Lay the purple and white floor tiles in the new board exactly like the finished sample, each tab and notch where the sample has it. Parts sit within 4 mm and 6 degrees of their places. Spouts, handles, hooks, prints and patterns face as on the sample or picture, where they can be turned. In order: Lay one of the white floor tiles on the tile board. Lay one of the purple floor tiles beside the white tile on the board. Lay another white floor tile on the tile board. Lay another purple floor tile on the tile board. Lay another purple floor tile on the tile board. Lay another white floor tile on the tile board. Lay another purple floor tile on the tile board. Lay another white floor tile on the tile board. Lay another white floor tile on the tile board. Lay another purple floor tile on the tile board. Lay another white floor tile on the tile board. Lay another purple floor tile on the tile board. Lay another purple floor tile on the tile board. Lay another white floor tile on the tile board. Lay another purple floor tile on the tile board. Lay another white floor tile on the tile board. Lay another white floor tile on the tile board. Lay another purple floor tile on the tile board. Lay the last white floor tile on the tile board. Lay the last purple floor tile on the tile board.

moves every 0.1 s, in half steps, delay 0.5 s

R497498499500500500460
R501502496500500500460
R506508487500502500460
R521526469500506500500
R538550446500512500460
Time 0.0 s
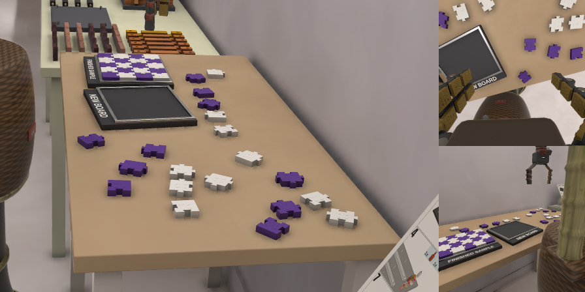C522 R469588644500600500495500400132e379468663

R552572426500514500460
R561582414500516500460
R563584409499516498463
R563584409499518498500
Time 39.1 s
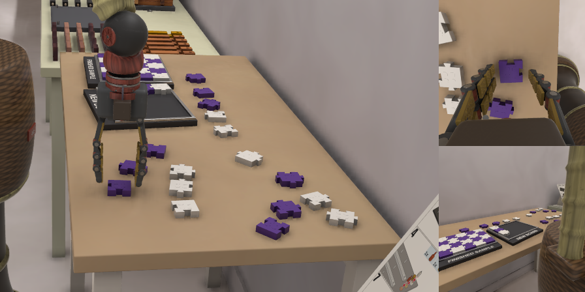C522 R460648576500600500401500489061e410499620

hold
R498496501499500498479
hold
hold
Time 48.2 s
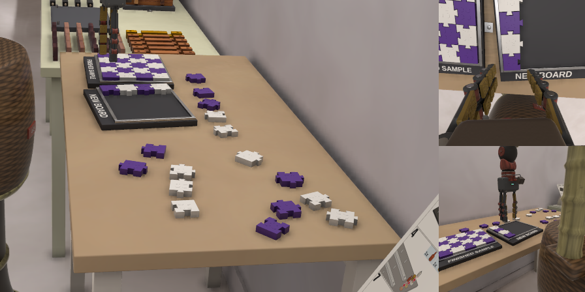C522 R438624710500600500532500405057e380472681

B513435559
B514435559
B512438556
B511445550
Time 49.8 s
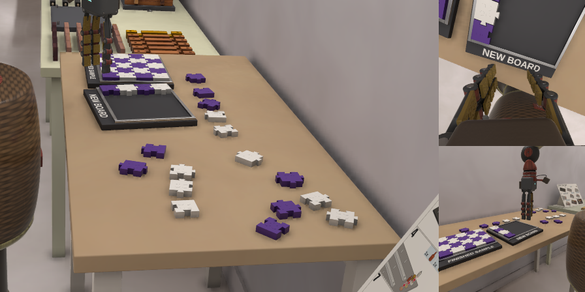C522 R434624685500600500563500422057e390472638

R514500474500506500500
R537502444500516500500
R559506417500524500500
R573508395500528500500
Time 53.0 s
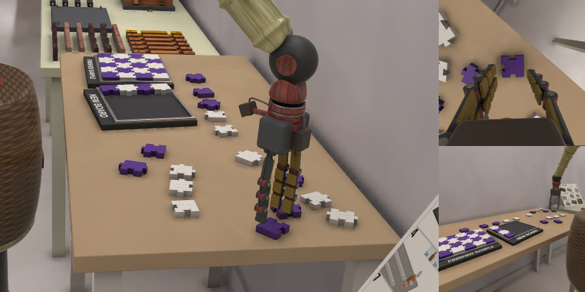C522 R534645547499600501438500421057e454516581

hold
hold
R496496504
hold
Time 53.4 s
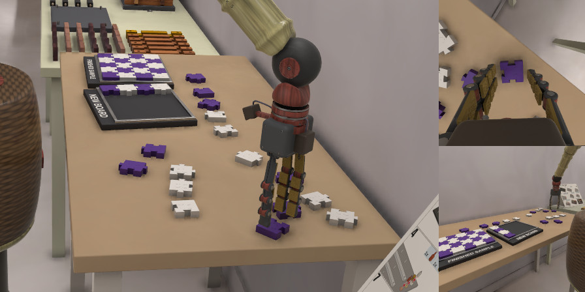C522 R535645547500600501438500422057e455516580

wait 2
R494506502498498500500
R494516502498496500500
R494520502500496500500
R496514502
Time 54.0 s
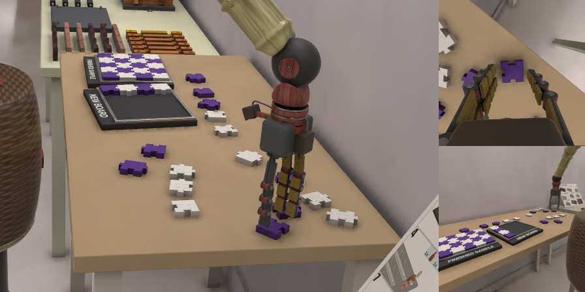C522 R535645547500600500438500422057e454516581

hold
R496498502
hold
hold
hold
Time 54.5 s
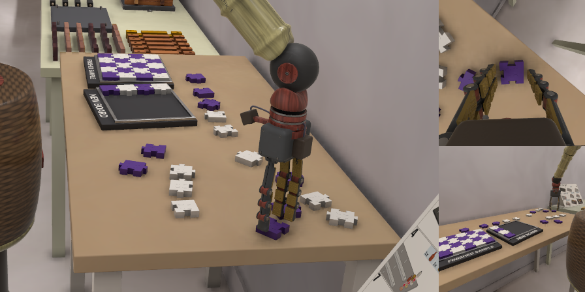C522 R534649547500600500439500420057e455518580

R498498500500500500484
hold
hold
hold
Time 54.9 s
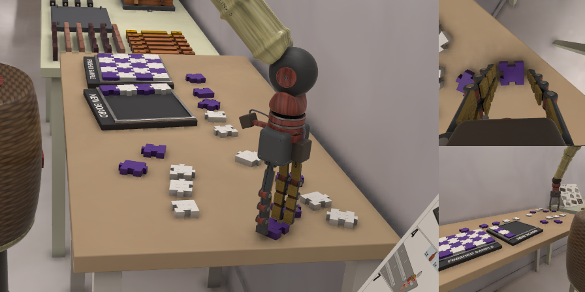C522 R534649547500600500439500420057e455518580

hold
R498496502
hold
hold
R498486502500500500495
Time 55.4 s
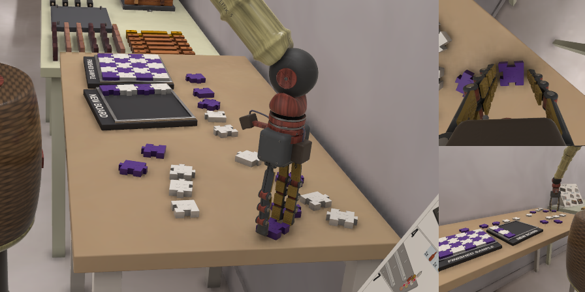C522 R534650547500600500439500420055e455518580

R498468502
R494452512500494498500
R486444532500486500500
R473448564500472500500
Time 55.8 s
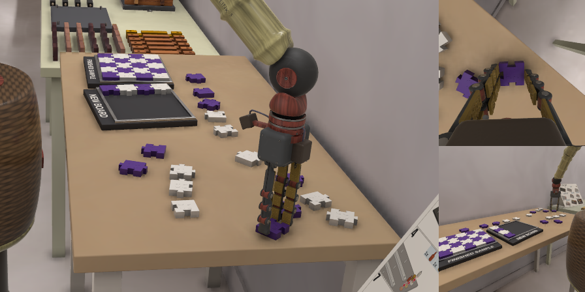C522 R534650547500600500439500420045e455518580

R463456597500458502500
R452472621500448502500
R450486631500442502500
R450494631500440500500
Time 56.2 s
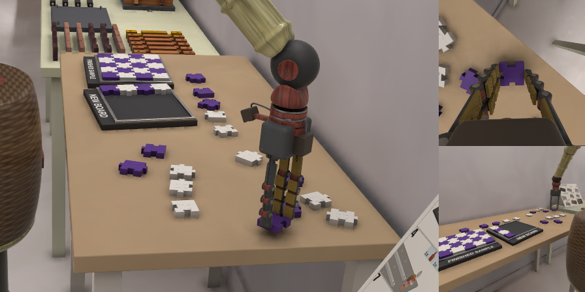C522 R534644549500600500441500419044e453513582

R448498631502440500500
R448496631502440500500
R448496631502440502500
R450498633502440502500
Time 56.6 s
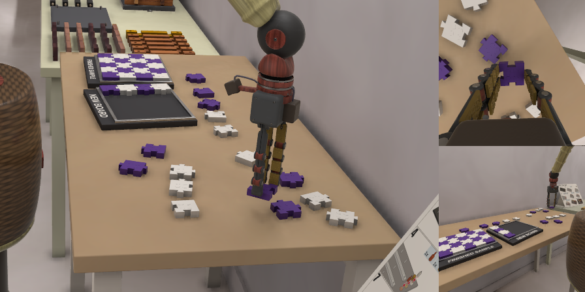C522 R527637568500600499468499405044e446501594

R450498633502440502500
R450498633502440500500
R448496631502440500500
R448496631502440502500
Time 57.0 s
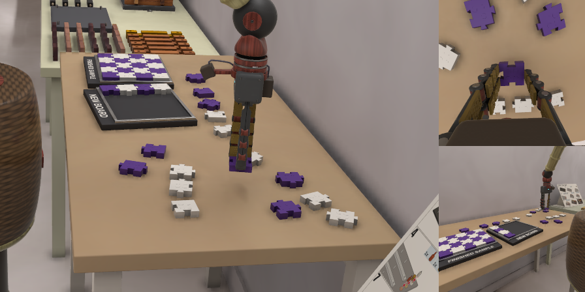C522 R517637594501600499509499400044e440494608

R450496631502440502500
R450498633502440502500
R450500633502440500500
R450498631502440500500
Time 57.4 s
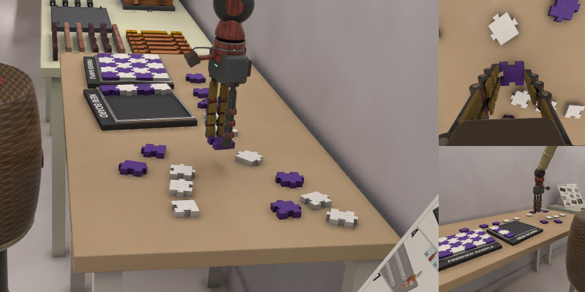C522 R507637621500600499548499412044e434490620

R450496631502442502500
R452498631504442502500
R452500631504440502500
R452506629504440500500
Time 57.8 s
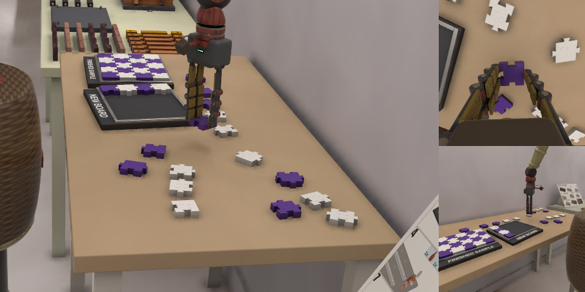C522 R499637644500600499576499435044e431489630

R452508629502440500500
R454512623502444500500
R460512611502450502500
R469510586502460502500
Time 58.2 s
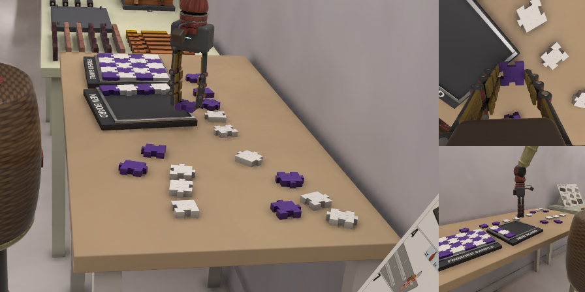C522 R487637674500600499597500476044e425489645

R479508556502474502500
R490504528504486500500
hold
R500496500
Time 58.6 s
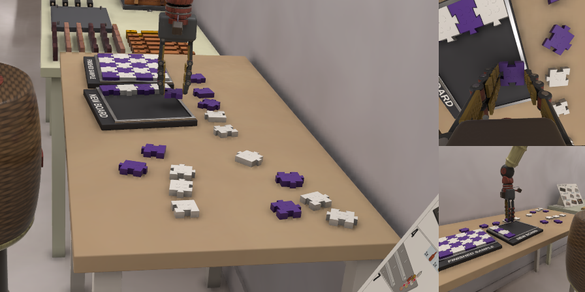C522 R479639696500600499599500511044e422491655

hold
hold
hold
hold
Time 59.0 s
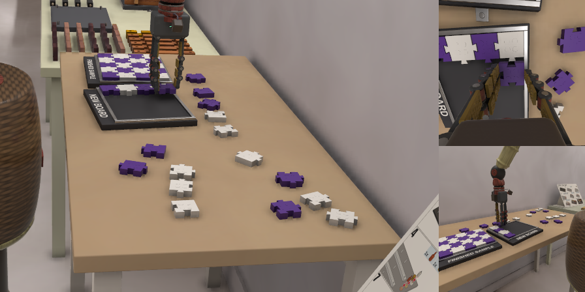C522 R474642710500600499595501531044e421494663

hold
R500496494
hold
hold
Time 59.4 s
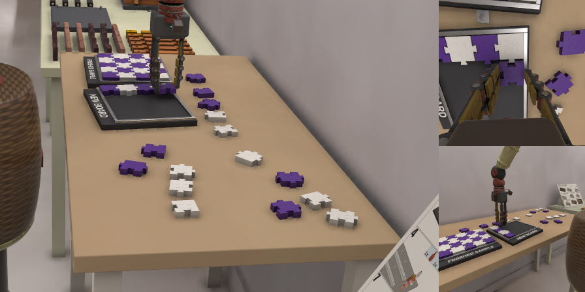C522 R474642710500600500595500532044e421494663

hold
hold
R498498500
R498500502
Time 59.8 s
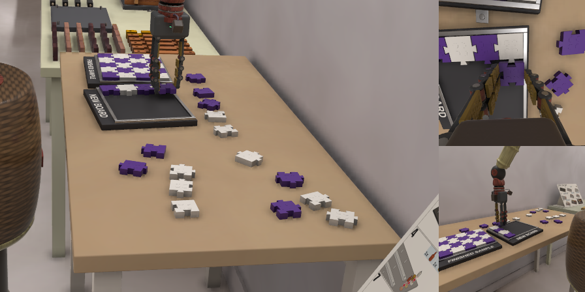C522 R475642709500600500595500532044e422494662

R498502502
R498504500
R498506498
R498506498
R498504498
hold
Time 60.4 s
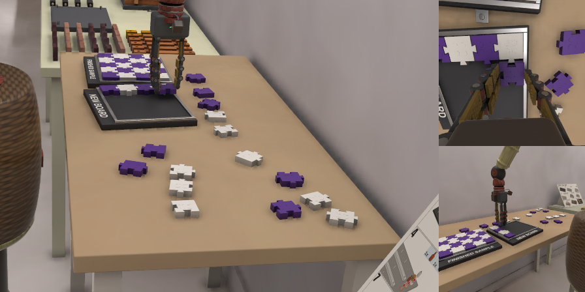C522 R475642710500600500595500532044e422495663

hold
hold
R500496496500500500530
hold
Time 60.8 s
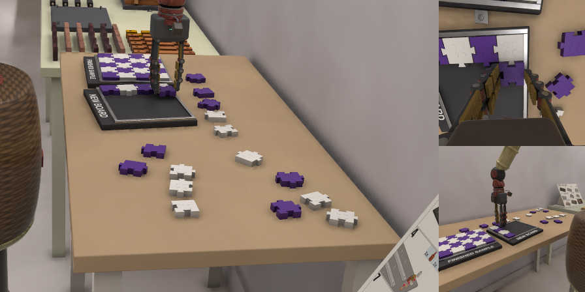C522 R474644710500600500595500532044e422496664

hold
hold
hold
hold
hold
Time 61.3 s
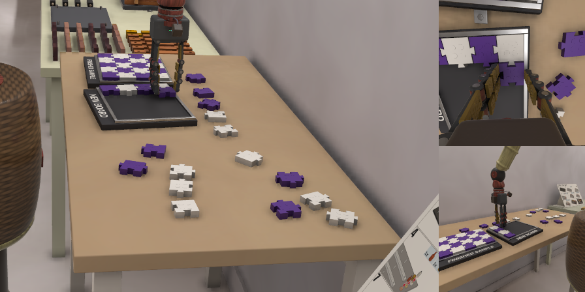C522 R475644710500600500595500532044e423496664

hold
hold
hold
R498494496
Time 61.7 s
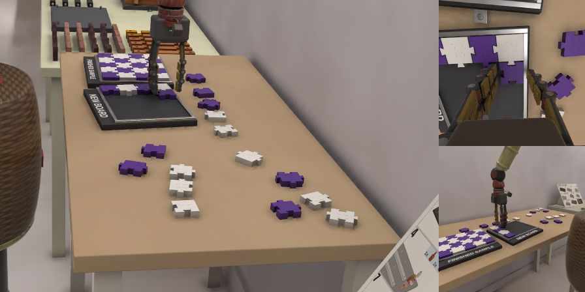C522 R475644710500600500595500532058e423496664

R500486496
R502478490
R516472468500502500500
R533472440500506500500
R553474413500510500500
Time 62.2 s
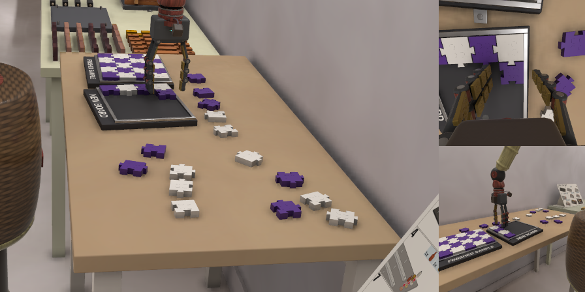C522 R475644710500600500595500532074e423496664

R565480393500512500500
R574488381500512500500
R574494379500512498500
R574496381498512498500
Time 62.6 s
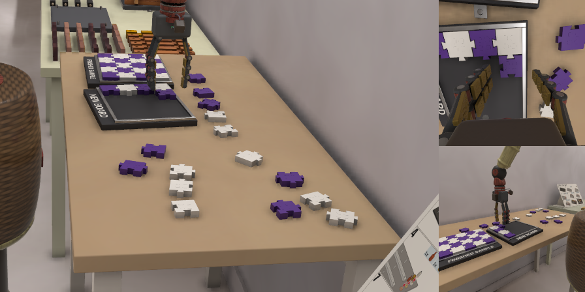C522 R477640706500600500595500531074e422494661

R574496381498512498500
R574496381498512500500
R574498379498514500500
R576498379498514498500
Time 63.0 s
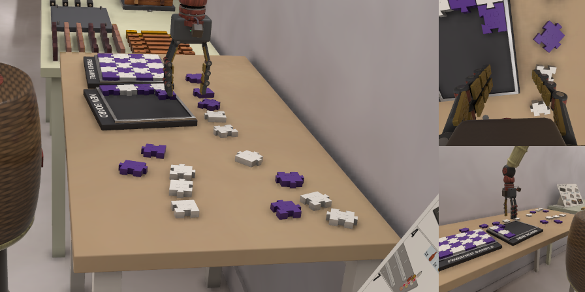C522 R492638682499600501597500522074e428492648

R576498379498512498500
R572498379498512498500
R574496379498512498500
R574496379498514498500
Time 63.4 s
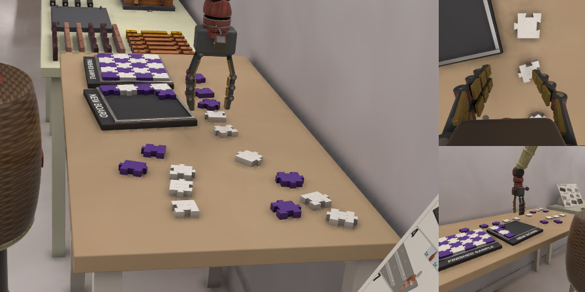C522 R505637662499600501599501515074e434493639

R576498379498514498500
R576498381498512498500
R576496381498512498500
R574496381498512500500
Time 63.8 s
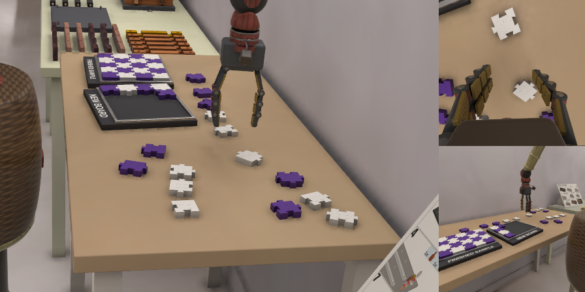C522 R522637635500600501600500505074e444498625

R574498381498514500500
R574504383498514498500
R574510383498512498500
R574518385498512498500
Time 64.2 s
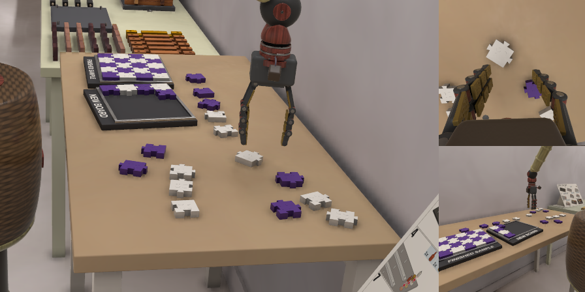C522 R535637614500600501600500497074e450503616

R572524387498512498500
R565530397498512498500
R555528411498510496500
R539522439498508496500
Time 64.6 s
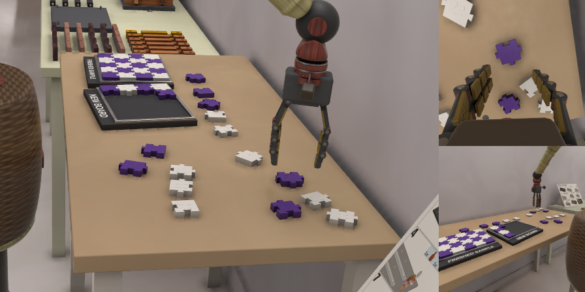C522 R552638587499600501599501487074e461517601

R522512464
R508504488
hold
R498496502
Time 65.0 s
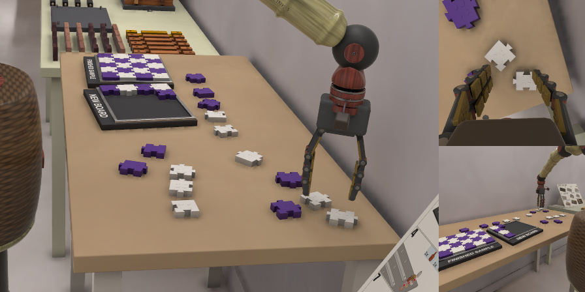C522 R564644568499600501598502480074e469531592

hold
hold
hold
hold
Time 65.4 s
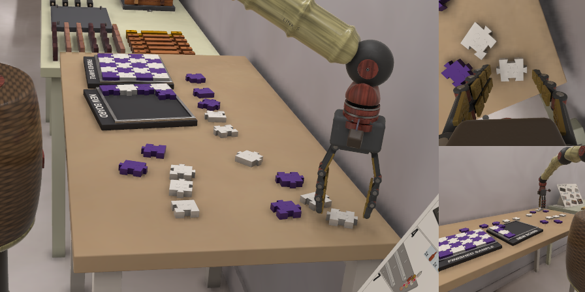C522 R568647561500600500597500478075e472542588

R494494504
R494494506
hold
hold
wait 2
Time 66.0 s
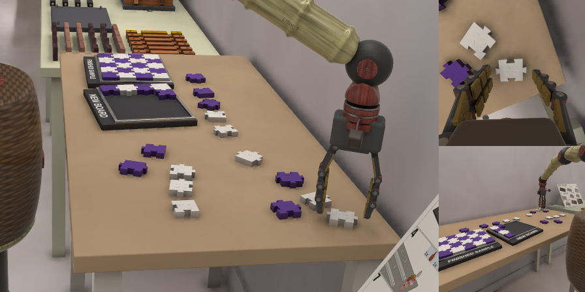C522 R569647561500600500597500478074e472542588

R498504504
R500510506
R498514506
R498508504500498500500
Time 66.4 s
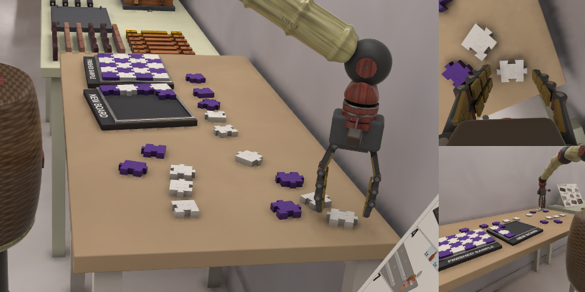C522 R568647561500600500597500478074e472542588

R496502502
hold
hold
hold
hold
